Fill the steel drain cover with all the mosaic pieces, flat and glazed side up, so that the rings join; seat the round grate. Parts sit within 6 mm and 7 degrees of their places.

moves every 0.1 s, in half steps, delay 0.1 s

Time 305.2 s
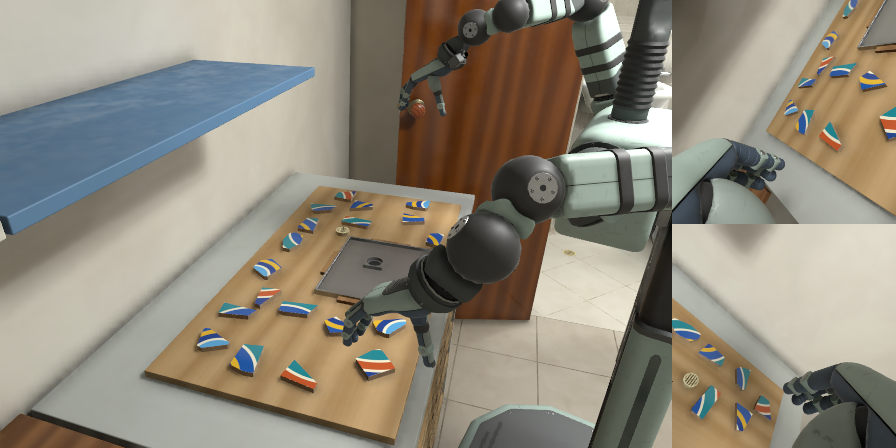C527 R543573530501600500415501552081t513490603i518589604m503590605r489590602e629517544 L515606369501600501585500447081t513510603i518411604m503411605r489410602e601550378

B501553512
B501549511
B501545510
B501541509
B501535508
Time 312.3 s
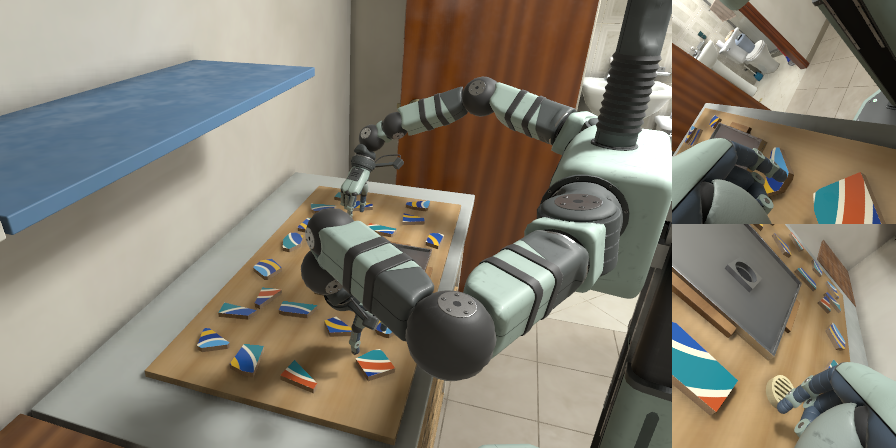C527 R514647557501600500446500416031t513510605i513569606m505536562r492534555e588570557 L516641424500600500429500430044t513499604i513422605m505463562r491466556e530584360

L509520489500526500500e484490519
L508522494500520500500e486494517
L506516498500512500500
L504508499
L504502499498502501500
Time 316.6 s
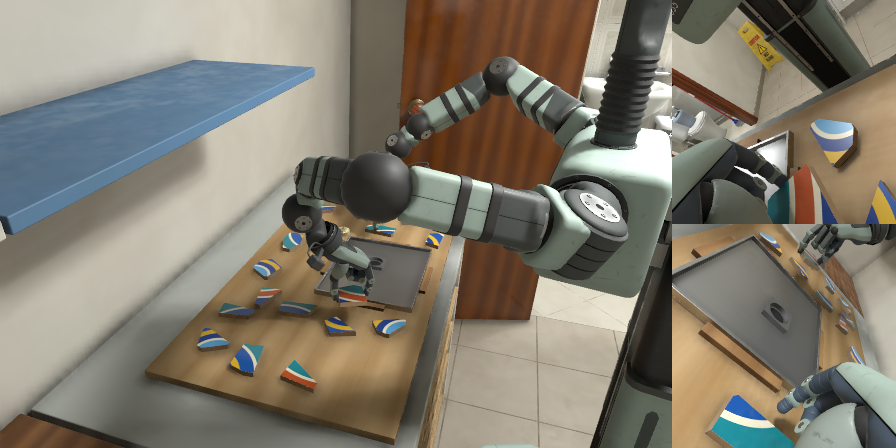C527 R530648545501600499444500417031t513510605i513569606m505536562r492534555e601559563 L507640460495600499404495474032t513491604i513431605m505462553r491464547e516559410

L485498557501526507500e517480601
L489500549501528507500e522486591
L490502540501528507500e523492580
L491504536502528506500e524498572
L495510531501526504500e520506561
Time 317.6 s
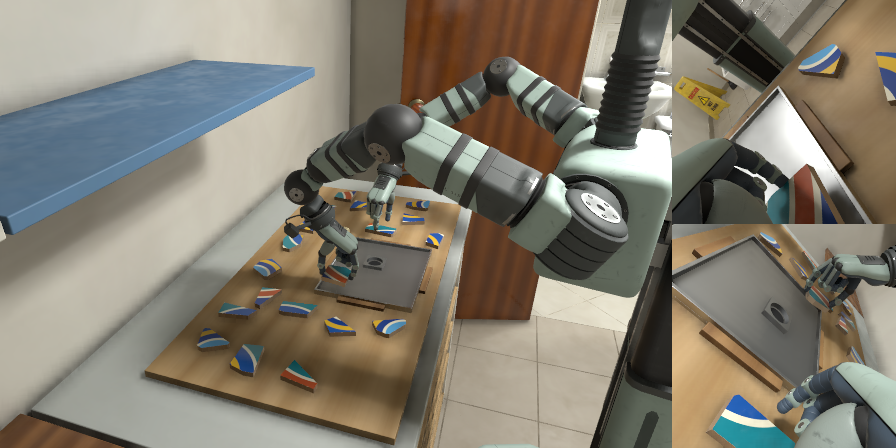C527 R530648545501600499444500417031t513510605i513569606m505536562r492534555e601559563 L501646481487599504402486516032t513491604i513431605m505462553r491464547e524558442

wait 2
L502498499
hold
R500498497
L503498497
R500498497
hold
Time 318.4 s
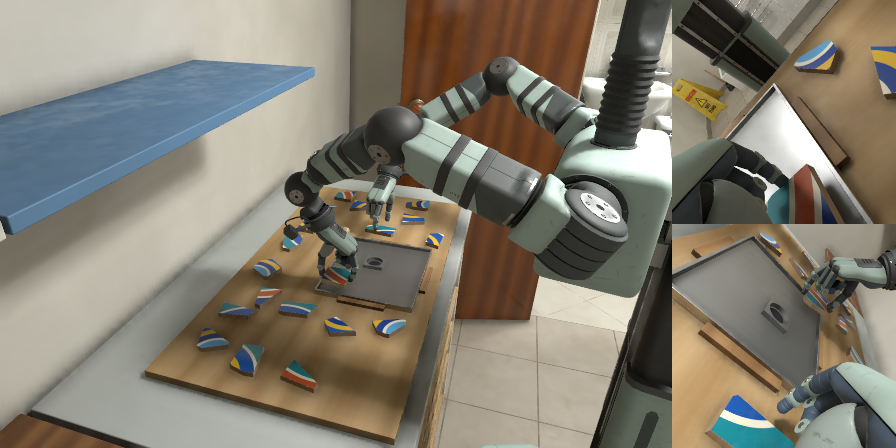C527 R530648545501600499444500417031t513510605i513569606m505536562r492534555e601559563 L501646481486599504402486516032t513491604i513431605m505462553r491464547e524558442

hold
R500510497 L499498496499502498500
R499522496t500502500i500499500 L498500494499506498500
R500520497t500505500i500496500 L499502496
R502512499501500502500t500508500i500492500 L502504496
Rt500511500i500490500 L503510497
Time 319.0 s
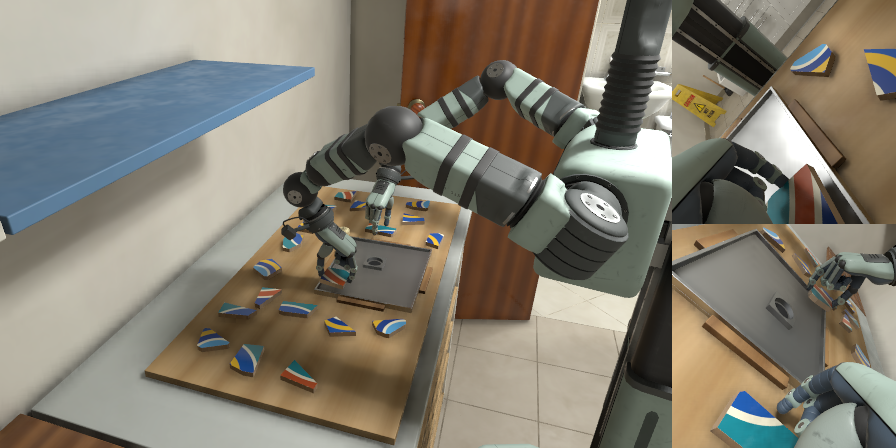C527 R530652545500600499444500417025t513514605i513566606m505536562r492534555e599562563 L501647481487599504403487519032t513491604i513431605m505462553r491464547e524559443

Rt500501499i500498499 L503514497
Rt500507498i500492498m500500499 L500512497
Rt500512497i501487497m500500497r500500497 L500506497
Rt501515497i502486497 L500502497e503498503
Ri502487497m500500497 L499500496t500489499i501512499
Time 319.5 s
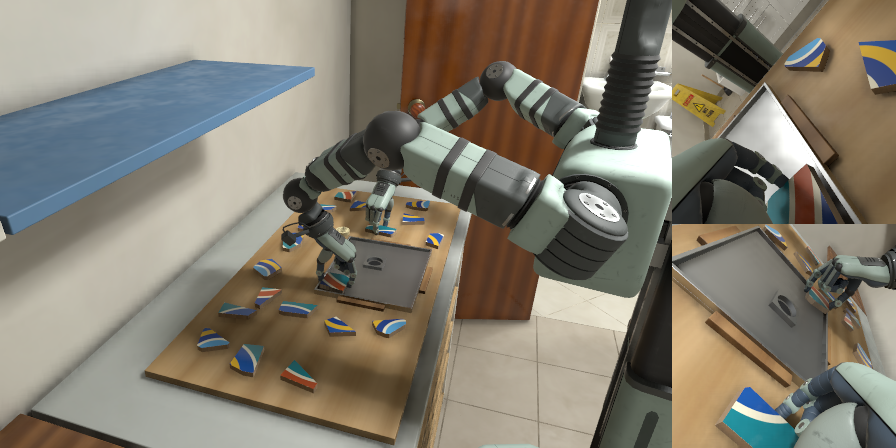C527 R530653545500600499444500417018t513518604i513560605m505536560r492534554e599562563 L500650481487599504403487519032t513491604i513431605m505462553r491464547e524560443

Ri501487497m500500497r500500498 L498498494t500496500i500504500
Rr500500498 L498500494t500501500i500499500
R500494497m500500497r500500498 L499500496
R500490497 Lt500501500i500499500
R505480493500504500500m501500498r500500498
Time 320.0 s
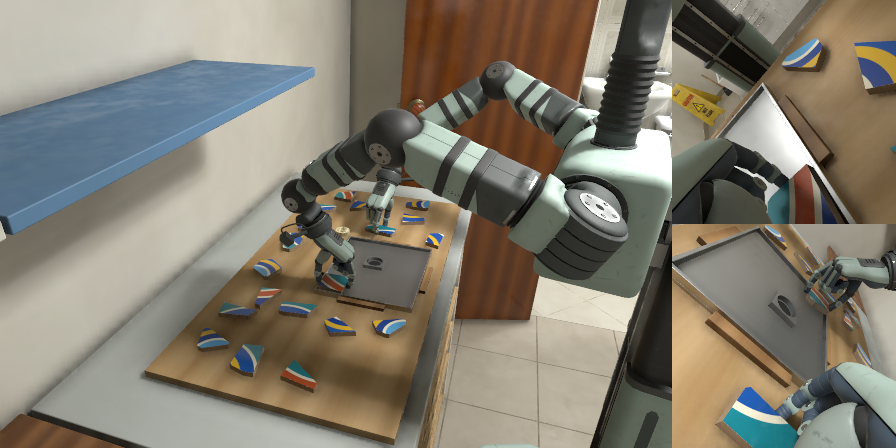C527 R530652545500600499444500417017t513519604i512560605m505536556r492534550e599561563 L500650480487599504403487519034t513493604i512429605m505462553r491464547e524559443

R508470488502512499500m501500498 Lt500503500i500497500
R513464478503524497500 L503498497t500504500i500495500
R517464467503534497500m500501498r500501498e531472505 Lt500503500i501495500
R520466459505544496500e532472504 L502494499i501496500
R524472454506550495500 L502488499i500499500m500500501r500500501
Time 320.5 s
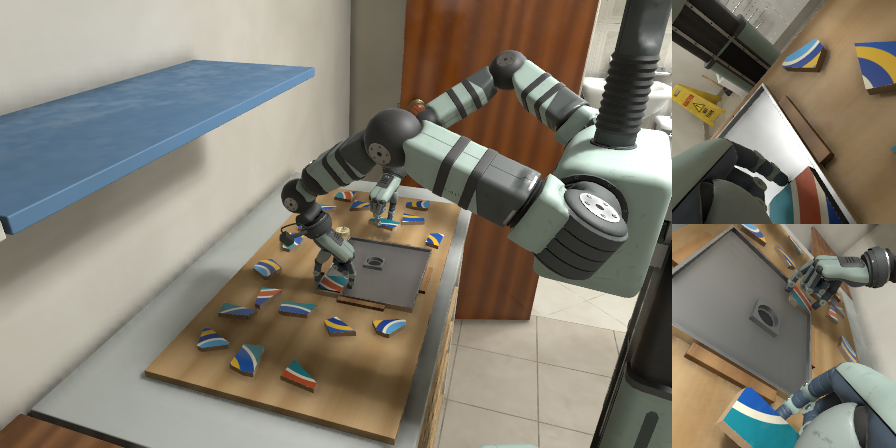C527 R533644540502600501428502431018t513519604i512560605m506537553r492535548e607553564 L500649480487599504403487519040t512496604i513425605m505462553r491464547e524559443

R527482451506554495500 L502484499i500501500m500501505r500501504
R526492450506556495500r499501500 L502480496m500502506
R526498450505558493500 L499474493500494500500m500501506r500501505
R526500450502558493500 L495472491499488498500t500502500i500498500m500500505r500501505
R524500451502556493500 L491474484500478497500t500505500i500494500
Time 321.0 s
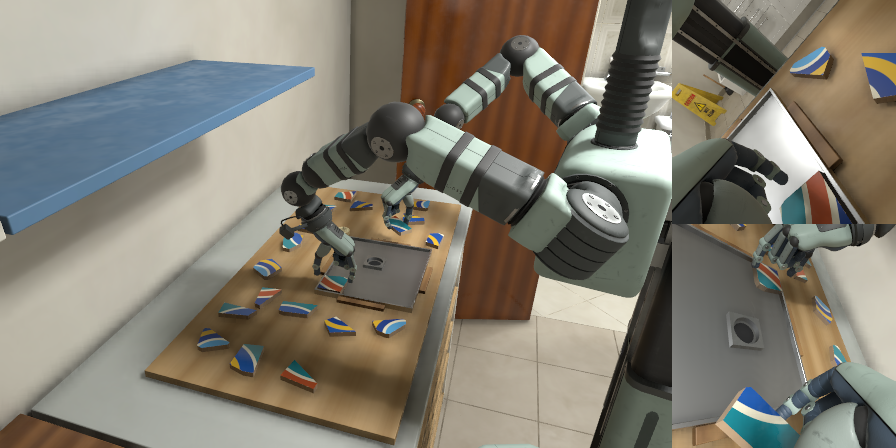C527 R540641527510599503403510477018t513519604i512560605m506537553r491536547e605545558 L499644480487599503402487516040t512497604i513425605m505464559r491466552e525556441

R524500451502556493500 L486480478500466497500t500509500i500491500
R526502450501556492500 L483490470499456496500t500507500m500500501r500500501e481498453
R524506454499554493500 L480496464499450496500
R520514459499548496500 L478498461502448496500
R520522468499540496500 L474498459502448496500
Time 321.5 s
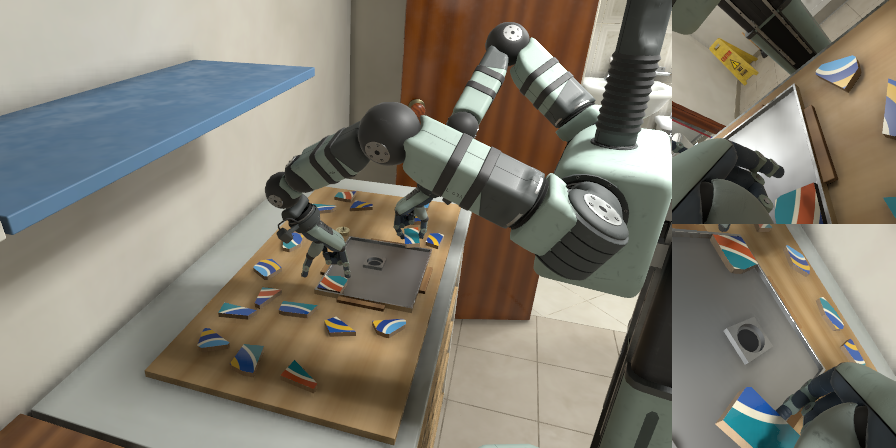C527 R546642514517599498405517528018t513519604i512560605m506537553r491536547e591538539 L495641473491600498403490478053t512505604i513416605m505464562r491466555e520554426

R515522477499528496500 L470498452500448494500
R510516487499518498500 L466498445502448496500
R506508495 L463498437502452496500
R504502499499502498500 L456498430502456496500
L450498422503456497500
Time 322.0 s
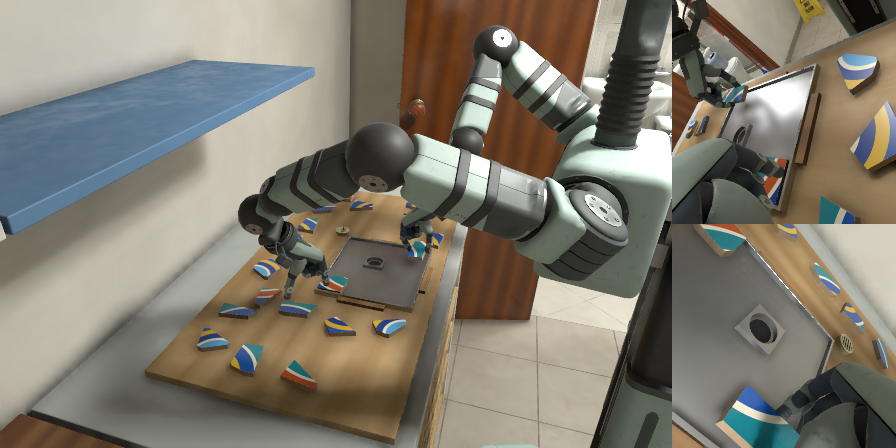C527 R549647509518598494413519545018t513519604i512560605m506537553r491536547e585539532 L485641457497600497424495435053t512505604i513416605m505464562r491466555e516557406

Rt500514497 L446500415502458499500
L445504410502460499500
L446510412502464499500
L453518422502468499500
L461524436503474500500
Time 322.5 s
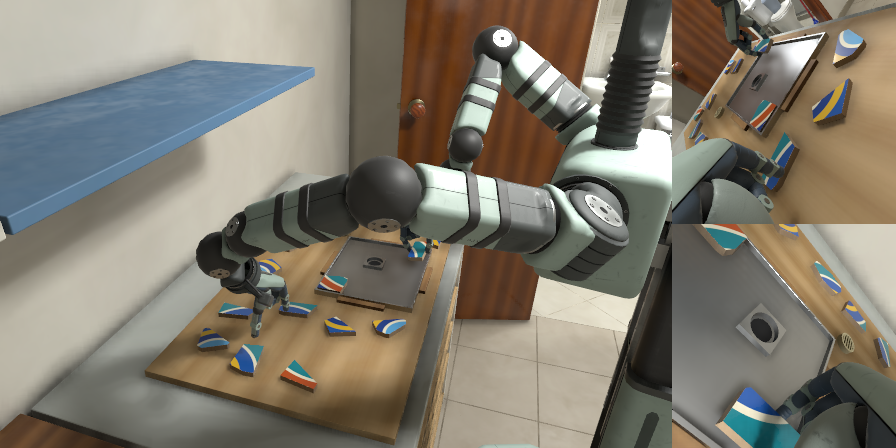C527 R549647509519598493413520545018t512519604i512560605m506537553r491536547e585539533 L469643434500600499454499411053t512505604i513416605m505464562r491466555e516564391

L474520457503482500500
L487514475500488500500
L497506490
L502500499
hold
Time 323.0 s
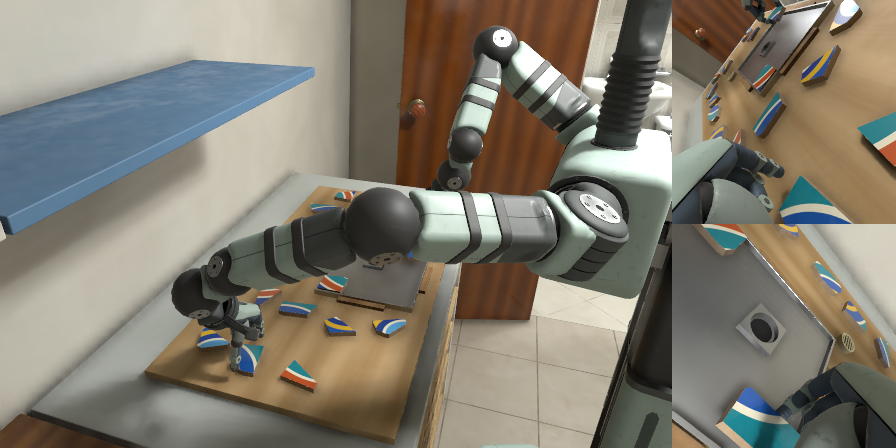C527 R549647509519598493413520545018t512519604i512560605m506537553r491536547e585539533 L463647425500600500466500406053t512505604i513416605m505464562r491466555e516569388

hold
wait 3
R504498502 L504496502
hold
hold
hold
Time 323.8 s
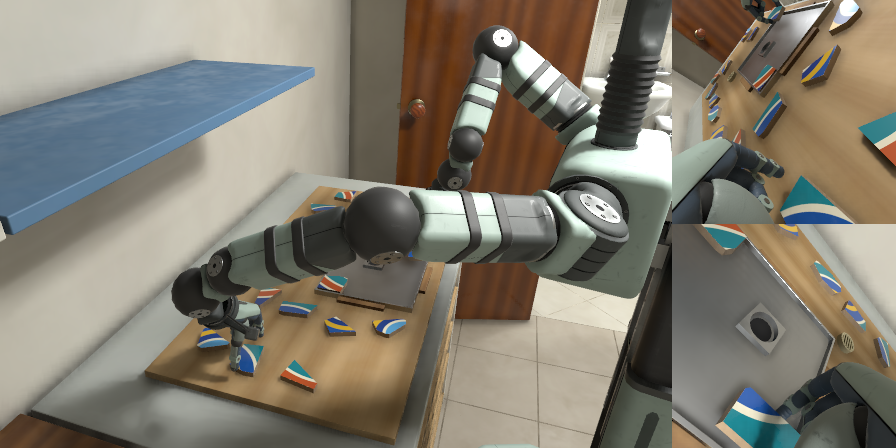C527 R549647509519598493413520545018t512519604i512560605m506537553r491536547e585539533 L463647425500600500466500406053t512505604i513416605m505464562r491466555e516568388

R501502502497496500500 L504510499
R500506500494492500500 L503520497t500498500i500501500
R501512502 L502518499t500495500i500504500
R503516500 L501510502t500491500i500508500
R503510500e491516505 Lt500490500i500510500
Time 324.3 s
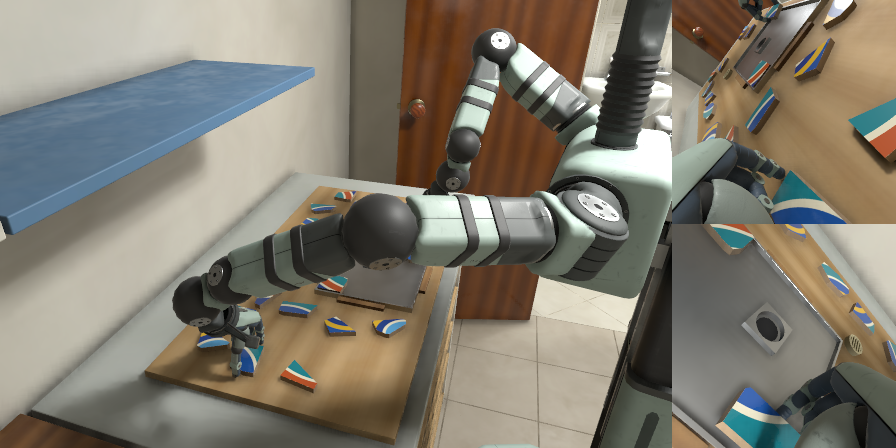C527 R549649509520598492412521541018t512519604i512560605m506537553r491536547e585542535 L463651425500600500466500406046t513500605i513421606m505464562r491466555e515571389

R503504500 L504500499t500495500i500504500
R504502502 Lt500499500i500501500
R507500502t500510498i502490498 Lt500493501i500507501m500500499r500500499
R507500502t500504500i501497500 Lt501487500i501513500m500500497r500500497
R507500502t500499500i500501500 Lt501485500i501514500
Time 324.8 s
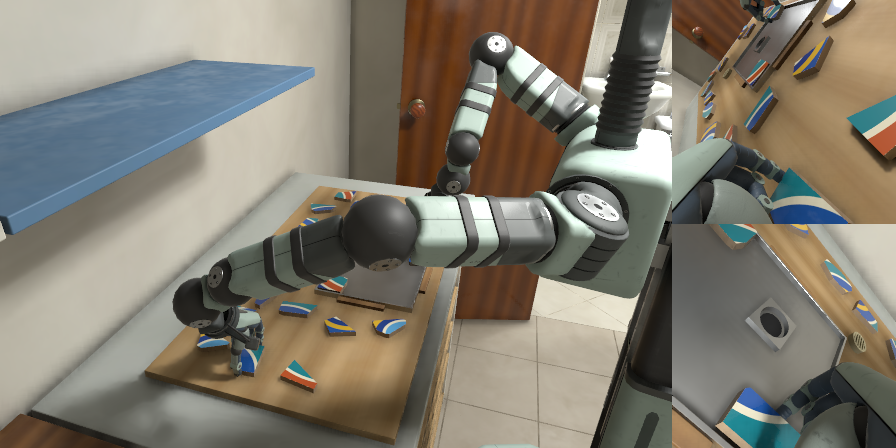C527 R549650509520598492412521541018t512518604i513561605m506537553r491536547e584543536 L463651425500600500466500406041t512497605i513424606m505464561r491466554e515571389

Li501514500m500500497
Ri499501500 Lt500485500m500500497r500500498
Rt500499500 L504494502r500500498
Rt500497500i499503500 L504488505m500500497r500500498
Ri500504500 L508478512500496500500
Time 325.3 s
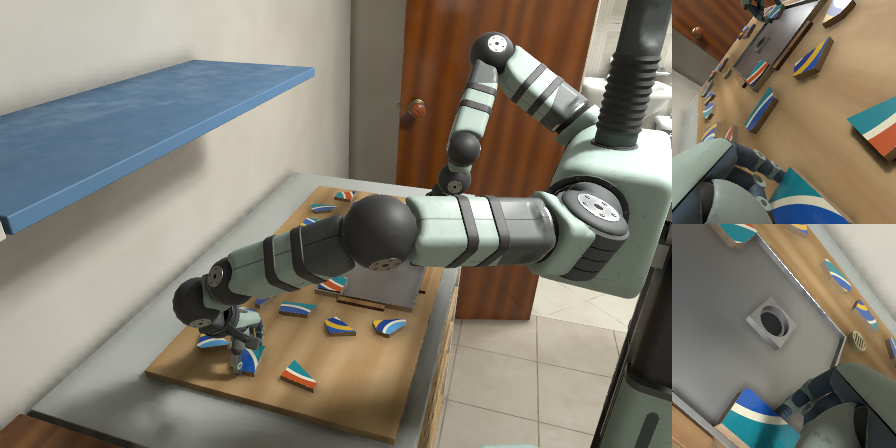C527 R550650509519598492411521541021t512516604i512562605m506537553r491536547e584543536 L463651425500600500466500406040t512496605i513424606m505463557r491466551e516571389

R504498502i500505500 L515468524500490500500t501485499i500514500m500500498r500499498
R504494502i500505500 L526464543503482500500m500500498e513474478
R503490500 L536464561503476500500e515476474
R502484499i500500501m500499503r500499503 L546464579502470499500m500499498r500499498e516478473
R501480502i500499500m500500505r500499504 L552468595503464497500
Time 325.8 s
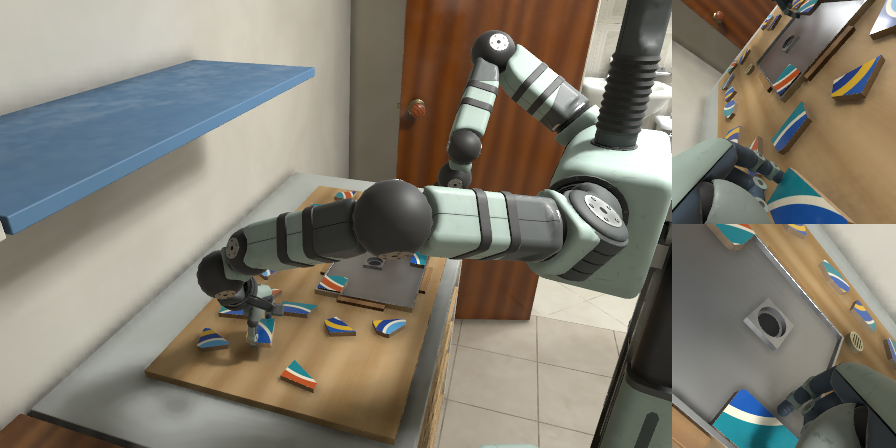C527 R550648509520598492412521541025t512514604i512567605m506537553r491536548e586541536 L471642439500600501484501401040t512496605i512424605m505463554r491465548e520563382

R498476513501498502500m500500505r500499504 L557480601504460499500
R492470525t501498500i501501500m500500505r500499505 L558490603503458500500
R485472547500496503500t501494500i501505500m500500505 L557496604503458500500
R474476569502492506500t500491500i500508500r501499503 L558498606506458500500
R466486589504490507500t500489500i500510500 L558498606506458500500
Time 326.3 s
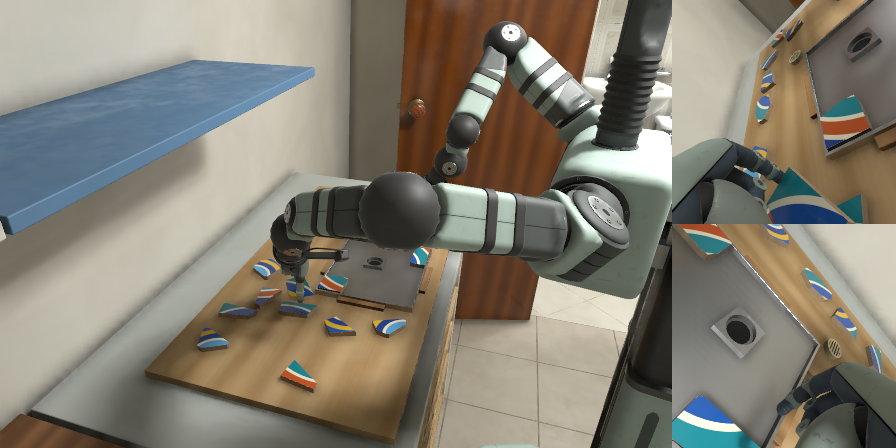C527 R546641519517598494409518538032t513509605i513570605m506537561r491534554e594538544 L486640467500600504523504403040t512496605i512424605m505462553r491464547e519561385

R460494602502490509500t500489500i500511500 L557498604503458500500e481492576
R460498610502488509500r500500501 L557498604503458500500
R458498614503488510500 L558498606504458502500
R457498613503488510500 L559498604504458502500
R457500613502488509500 L558498603503458500500
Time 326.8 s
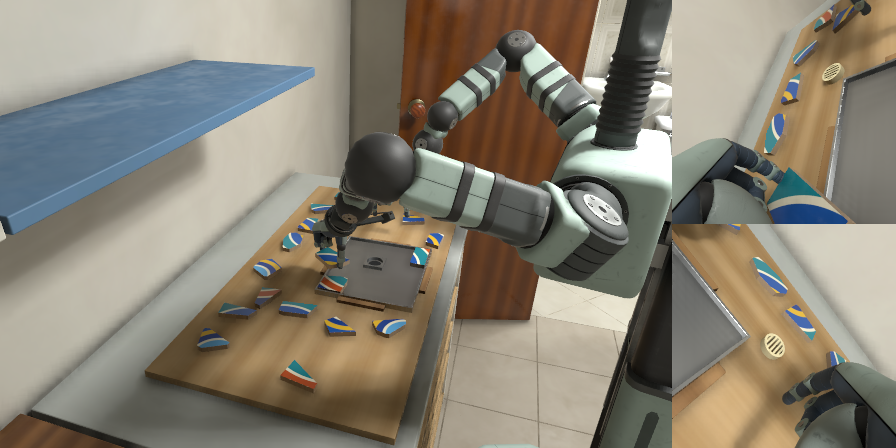C527 R533641550510599497405510529048t513498604i513581605m506537562r492534556e605546558 L501640496496600506559507420040t512496605i512424605m505462553r491464547e517556414

R457510610502488509500 L556502600503460500500e529502649
R457520604502488512500 L556508597504460502500e540516644
R463522589502490509500 L548518582501466502500e547526630
R471522574502492506500 L538522567501472502500
R478518548502494506500 L529520544503480500500
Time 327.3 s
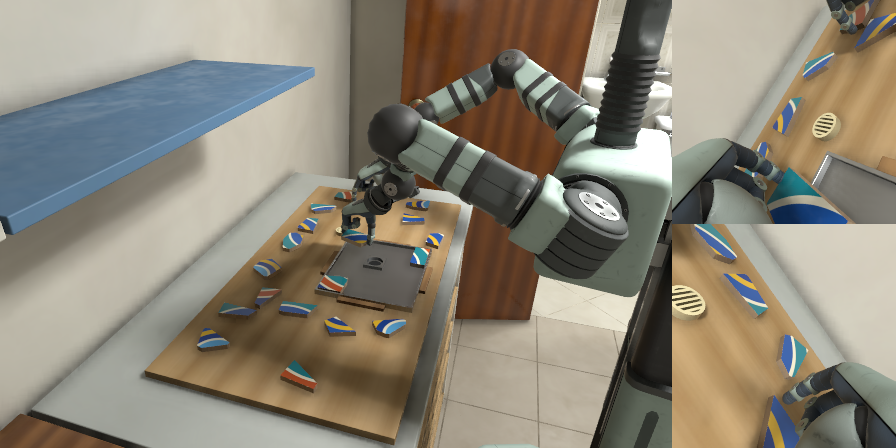C527 R522647578502600499402503519048t513498604i513581605m506537562r492534556e604557564 L515644521493600506582510444040t512496605i512424605m505462553r491464547e528560450

R487514524 L518514524501488502500
R494506508 L508506509501494502500
R500500500501500502500
hold
hold
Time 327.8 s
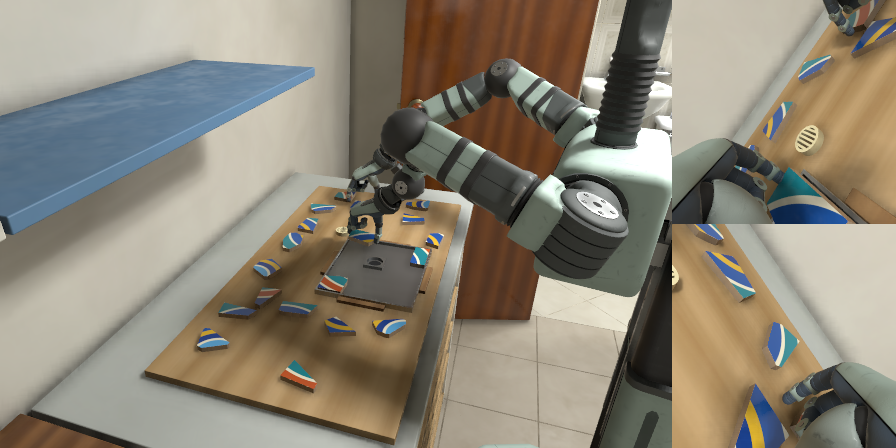C527 R520649582501600500402501518048t513498604i513581605m506537562r492534556e602561565 L517646525492599507586511449040t512496605i512424605m505462553r491464547e532562456

hold
hold
R500496494 L500498494
L499498493
R500496494 L498498494
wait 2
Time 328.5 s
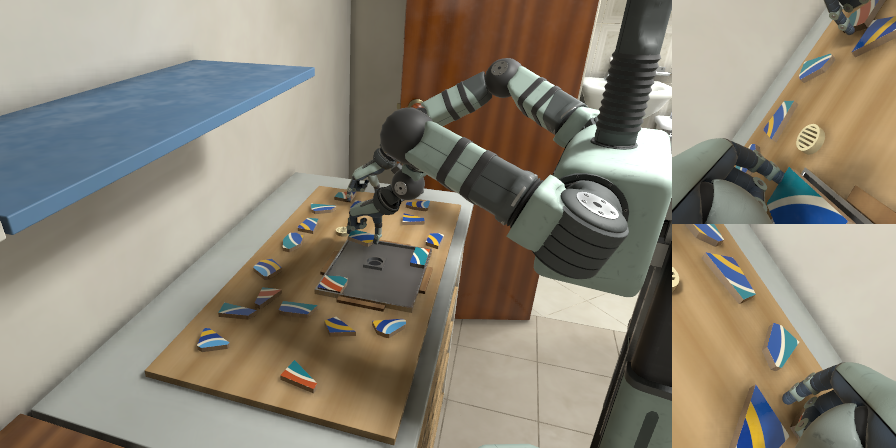C527 R520648581501600500402501518048t513498604i513581605m506537562r492534556e602560564 L516646524492599507585511449040t512496605i512424605m505462553r491464547e531562455

L499502496498500501500t500486500i502515500r500499500
L499506496
L500512494
L502514496
L500510497
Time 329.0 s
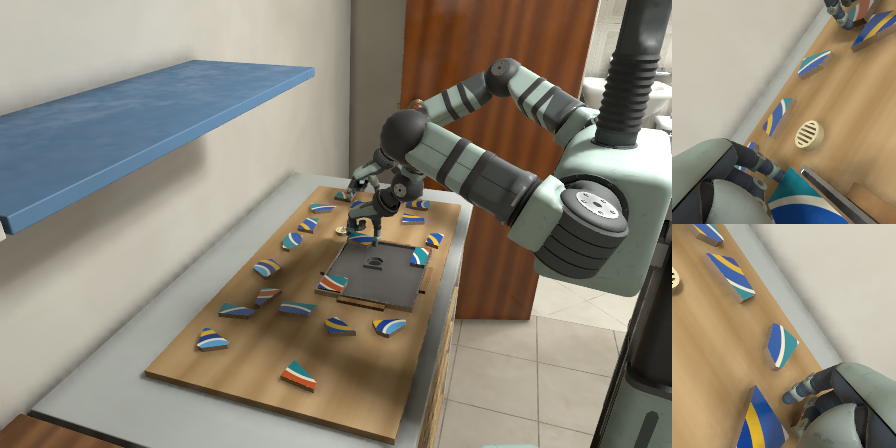C527 R520648581501600500402501518048t513498604i513581605m506537562r492534556e602560564 L516648524491599506585511449040t512496605i513424606m505462553r491464547e531564456

R500500497 L500506497
R500510497 L500502500
R500518497t500502500i500497500 L500500503t501489500i500511500
R500518497t500505500i500494500 L500498503t500496500i500504500
R500512497t500508500i500491500 Lt500501500i500499500
